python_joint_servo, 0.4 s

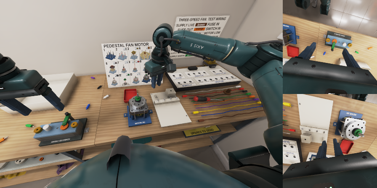R joints 96 38 -84 101 -84 98 -139, 454 -145 179, 0 0 -100, -39 92 0, 22. L joints 108 68 -84 127 110 -103 62, 333 260 231, 1 -1 -100, -1 100 -1, 88. Torso joints 382. Base. Head -10 45. Camera 110 -14 472, 70 -12 -71, -17 -99 0
right.servo_j([1.667, 0.659, -1.472, 1.769, -1.469, 1.709, -2.420])
right.gripper.move(0.022)
left.servo_j([1.892, 1.183, -1.471, 2.211, 1.913, -1.801, 1.083])
left.gripper.move(0.088)
torso.move(0.382)
base.move(0.000, 0.000, 0.000)
head.move(-0.166, 0.785)

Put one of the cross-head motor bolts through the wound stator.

right.servo_j([1.540, 0.734, -1.565, 1.762, -1.597, 1.560, -2.634])
left.servo_j([1.891, 1.183, -1.471, 2.211, 1.911, -1.800, 1.083])
head.move(-0.165, 0.785)
